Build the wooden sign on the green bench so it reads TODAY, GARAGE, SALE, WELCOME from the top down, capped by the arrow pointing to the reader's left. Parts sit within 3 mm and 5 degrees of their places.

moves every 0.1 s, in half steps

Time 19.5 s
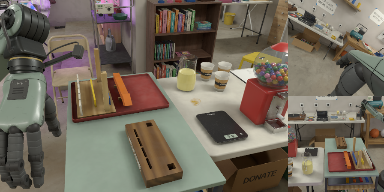C531 R451582329506600498504498400115t519487648i527625649m505626650r484626645e370572365

hold
B501500502
B502500507
B504500514
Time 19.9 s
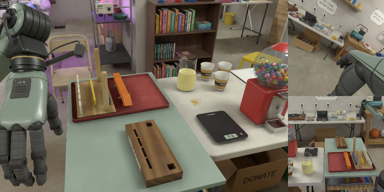C531 R452582331506600498506498400115t519487648i527625649m505626650r484626645e370572366

B506500521
B508500527
R501500504 B510500533
B512500539
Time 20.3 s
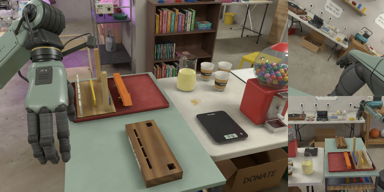C531 R459582346507600499515498401115t519487648i527625649m505626650r484626645e374572372

B514501545
B515501549
B516501553
R500500502 B517501557
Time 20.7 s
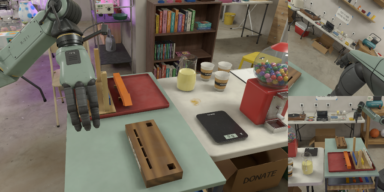C531 R467582374507600500530498405115t519487648i527625649m505626650r484626645e378572386

B518501560
B519501563
B520501565
B521501566
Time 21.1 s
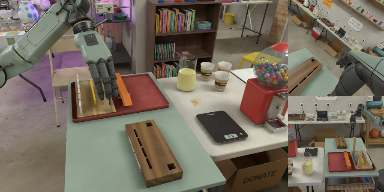C531 R470582409506600501548498412115t519487648i527625649m505626650r484626645e381572403

B521501567
B520501568
B520501567
B520501565
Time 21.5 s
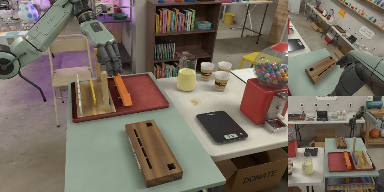C531 R466582447506600502565498424115t519487648i527625649m505626650r484626645e380572423

B519501563
B518501561
B518501557
B516501553
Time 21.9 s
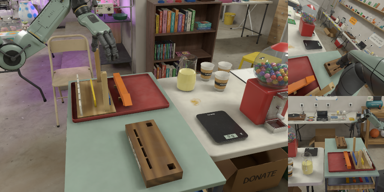C531 R456582479506600503578498437115t519487648i527625649m505626650r484626645e376572440

B515501548
B513501543
B512501537
R502500498 B510501531
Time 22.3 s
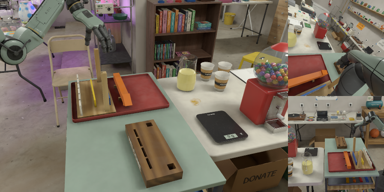C531 R447582498505600504585498447115t519487648i527625649m505626650r484626645e371572451

B508501525
B506501519
B504501513
R502498498 B501501506
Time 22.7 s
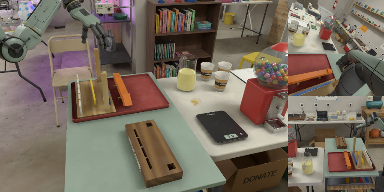C531 R441582508505600504588498453115t519487648i527625649m505626650r484626645e368572456

hold
hold
hold
hold
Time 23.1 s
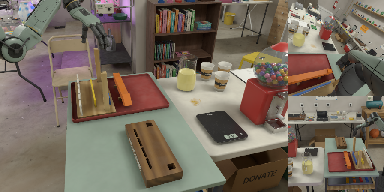C531 R441582507505600505588498453115t519487648i527625649m505626650r484626645e368572456

R492512501494494501500t500501500i500499500m500499500r500499500 B500500500
R484526501488488502500t500504501i500496501m500496500r500496500
R478540500482482501500t500507501i500493501m500493500r500493500
R474548501478478502500t500509501i500491501m500490500r500490500
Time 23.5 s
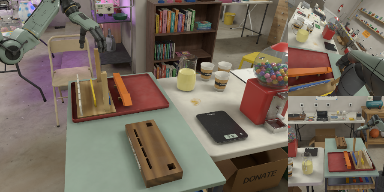C531 R437589507504600494593494463108t520493649i527619650m505620650r484621645e365574455

R470552501476476504500t500510500i500490500m500489500r500490500
R470552501476476502500t500511500i500490500m500489500r500489500
R470552501476474502500t500511500i500490500m500489500r500489500
R467554500476476504500t500511500i500490500m500489500r500489500
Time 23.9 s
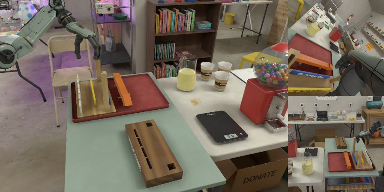C531 R431599507504597478598492480084t520505649i527607650m505608650r484608645e359577452

R467552500476476504500t500511500i500490500m500489500r500489500
R469554499476476502500t500510500i500490500m500489500r500489500
R470554501476476502500t500510500i500490500m500489500r500489500
R467554500476476504500t500510500i500490500m500489500r500489500
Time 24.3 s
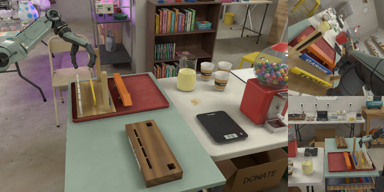C531 R424611506507592461600492500058t520517649i527594650m505594650r484594645e354580449

R467554500476474504500t500509500m500495500r500495500
R467554500476474504500t500508500i500494500m500495500r500495500
R469554499478476502500t500503500i500495500m500496500r500496500
R469552499480478502500t500499500i500498500m500499500r500497500
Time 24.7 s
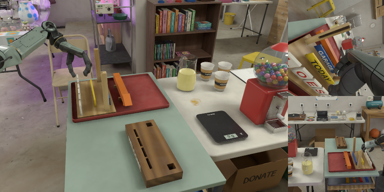C531 R417624505515582445597497523039t520527649i527585650m505585650r484585645e350581446

R477548498484484503500t500506499i500495499m500498500
R486538501490490502500t500502500i500499500m500499500
R494522501t500501500
R498508500500498502500
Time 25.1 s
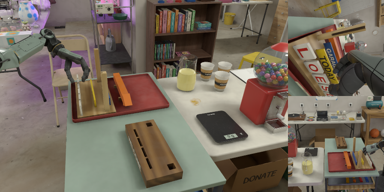C531 R414631505519578440596500529036t520529649i527583650m505584650r484585645e348582445

Ri500501500
R500498500500500500500
hold
hold
R500522500t500502500i500497500m500498500r500498500
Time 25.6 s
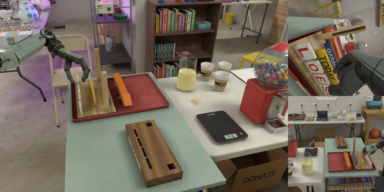C531 R414631505518578440596500530037t519528649i527584650m505584650r484585645e348582445

R500544500t500505500i500494500m500495500r500495500
R500550500t500505500i500494500m500495500r500495500
R500542500t500505500i500494500m500495500r500495500
R498526500t500504500i500494500m500495500r500495500
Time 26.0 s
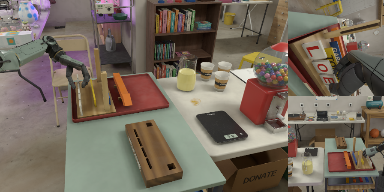C531 R414641505518578440596500529026t520533649i527578650m505579650r484580645e349581446

Rt500504500i500494500m500495500r500495500
Rt500504500i500493500m500495500r500495500
Rt500504500i500493500m500495500r500495500
Rt500504500i500493500m500495500r500495500
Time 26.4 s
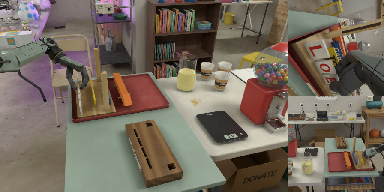C531 R414642505518578440596500530014t520538649i527570651m505572650r484573646e349581446

Rt500505500i500493499m500495500r500495500
Rt500505500i500494499m500495500r500495500
Rt499500500i500498500m500495500r500495500
Rm500495500r500495500
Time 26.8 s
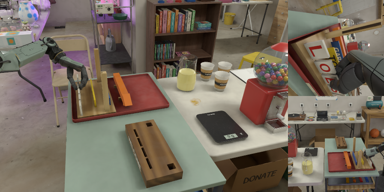C531 R414642505518578441596500530006t520541649i527565651m505566650r484567646e349581446

Rt500505499i500496499m500500499r500494500
Rt501512497i500493498m500499499r500494500
Rt502518495i500491496m500498498
Rt502517495i499489496m500496498
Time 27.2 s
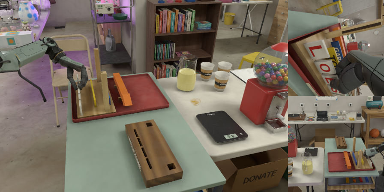C531 R414642505518578441596500530004t520543649i528565651m505566650r484560646e349581446

Ri499488496m500495498r500498500
R500494500i499488496
R500488500
R500482500i499488495
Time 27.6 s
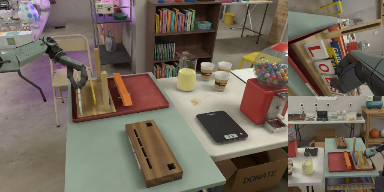C531 R414641505518578441596500530003t520543649i528565651m505565650r484558646e348582446

R500476500
R500470500
R500472500
R500482500
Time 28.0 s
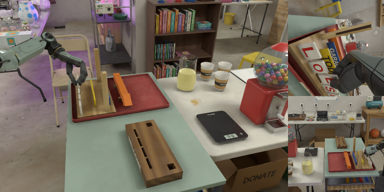C531 R414635505518578441595500530003t520543649i528564651m505565650r484558646e348582445

R500492500
hold
hold
hold
R481494485
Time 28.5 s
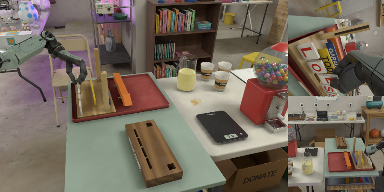C531 R414634505518578441596500530003t520543649i528564651m505565650r484558646e348582445

R467486465
R486478433
R514472408
R528472395
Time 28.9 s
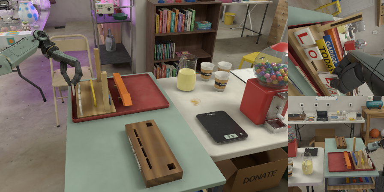C531 R411629492519579441595500530003t520543649i528564651m505565650r484558646e344586432

R532474397498500500500
R532474399
R530474399498500498500
R535476400
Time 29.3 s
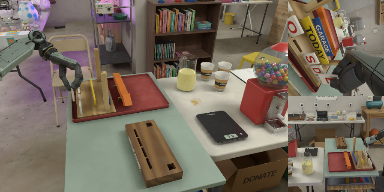C531 R418624472518579441595500530003t520543649i528564651m505565650r484558646e339588416

R543480401
R549484404
R556486406
R561490412
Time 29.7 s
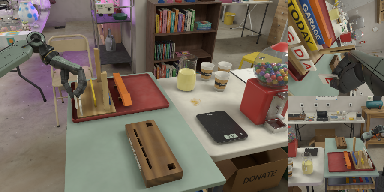C531 R428620450518579441595501530003t520543649i528564651m505565650r484558646e334588407

R566496415
R573500420499498496500
R579502422
R582506428
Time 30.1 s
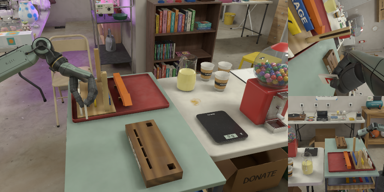C531 R445619429519578441595500531003t520543649i528564651m505565650r484558646e333588409

R585510432
R588512435
R590512437
R590512437
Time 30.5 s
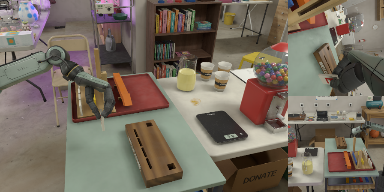C531 R464621414519578441595500531003t520543649i528564651m505565650r484558646e344588413

R590514437
R590514439
R590512439
R590512439500498498500
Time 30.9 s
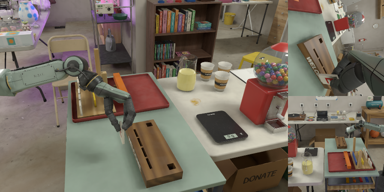C531 R484624400519578441595500530003t520543649i528564651m505565650r484558646e360586413

R588514437
R587514439
R581518444
R556526461
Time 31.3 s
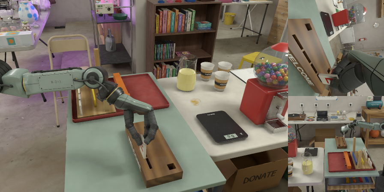C531 R501627388519578440595500531003t520543649i528564651m505565650r484558646e378580410

R527532483
R509524496
hold
hold
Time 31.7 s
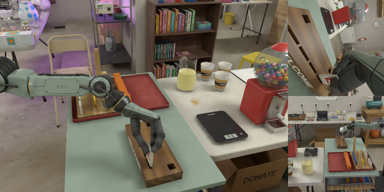C531 R507633384520578440595499531003t520543649i528564651m505565650r484558646e382578409

hold
hold
R500504498500500498500
R497506496
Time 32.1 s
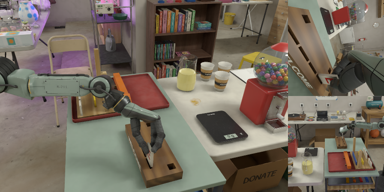C531 R507633384521578441595499531003t520543649i528564651m505565650r484558646e382578409

R498508498
R500508500i499487495m501496498
R500508500
R500510500
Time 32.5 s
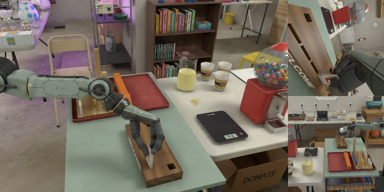C531 R507635384521578440595498531003t520543649i528564651m506566650r484558646e382578409

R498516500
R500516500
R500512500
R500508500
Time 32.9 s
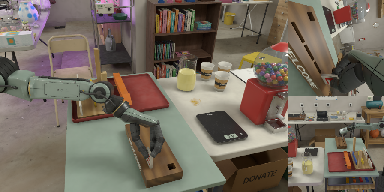C531 R506638384521578440595499531003t520543649i528564651m506566650r484558646e382578409

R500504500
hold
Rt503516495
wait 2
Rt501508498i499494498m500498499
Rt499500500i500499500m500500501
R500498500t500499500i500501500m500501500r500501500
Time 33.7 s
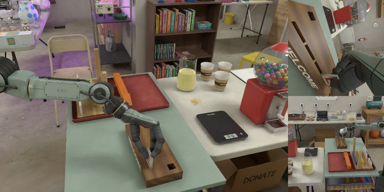C531 R506638384521578440595498531004t520542649i528565651m506566650r484558646e382578409

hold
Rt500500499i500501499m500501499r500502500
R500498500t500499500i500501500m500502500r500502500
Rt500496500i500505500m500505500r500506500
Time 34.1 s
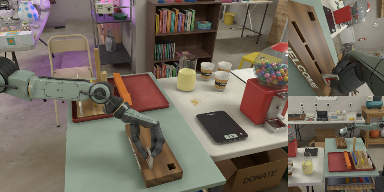C531 R507638384521578440595499531007t520540649i528566651m506568650r484560646e382578409

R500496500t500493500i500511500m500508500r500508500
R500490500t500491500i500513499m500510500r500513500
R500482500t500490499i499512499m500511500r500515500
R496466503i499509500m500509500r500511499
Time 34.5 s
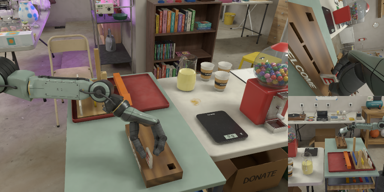C531 R507636384521578441595498531029t520531649i528579650m506579650r484573645e382578409

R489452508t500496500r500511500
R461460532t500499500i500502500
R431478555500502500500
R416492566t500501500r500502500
